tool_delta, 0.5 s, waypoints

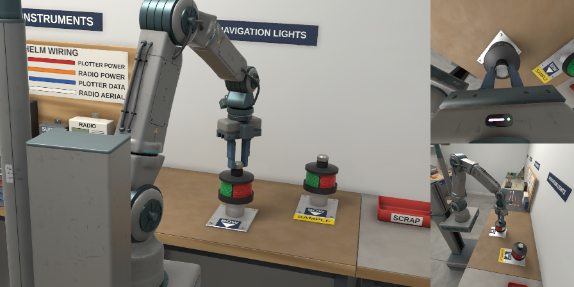R 78 449 1360, 1 100 0, 85 -1 53, 30. Camera 601, 1 28 96, 100 -4 0

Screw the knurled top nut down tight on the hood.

R502499501500500486511
